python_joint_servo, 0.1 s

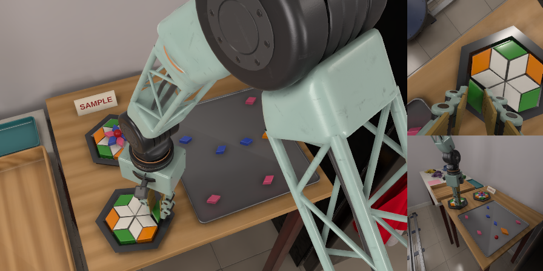R joints -19 36 119 0 25 -116, 656 210 67, 0 0 -100, 71 70 0, 26. Torso joints 149. Camera 184 319 1026, 53 -25 -81, -38 -92 4
arm.servo_j([-0.324, 0.635, 2.073, -0.003, 0.434, -2.026])
arm.gripper.move(0.026)
torso.move(0.149)

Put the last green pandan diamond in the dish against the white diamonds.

arm.servo_j([-0.323, 0.635, 2.074, -0.001, 0.432, -2.027])
arm.gripper.move(0.025)
